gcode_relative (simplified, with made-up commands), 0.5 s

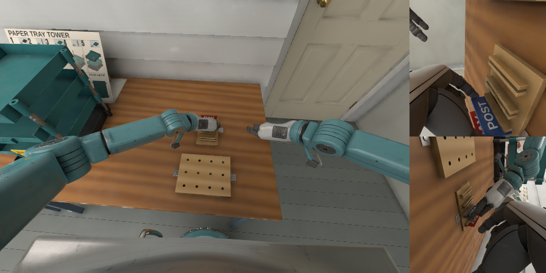R 496 -195 116, 71 -3 -71, 5 100 0, 57, tips 15 -2 124, 15 96 125, 6 44 74. L 579 2 39, 71 -4 -71, 5 100 0, 44, tips 15 -6 124, 15 -88 125, 6 -44 69. Base. Camera 139 2 590, 56 2 -83, 3 -100 0

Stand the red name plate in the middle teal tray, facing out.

T1 G91 G1 X0.0 Y0.0 Z0.0 A0.0 B0.0 C0.0 S57.8
T2 G91 G1 X-3.3 Y1.4 Z41.0 A0.0 B0.0 C0.2 S29.8
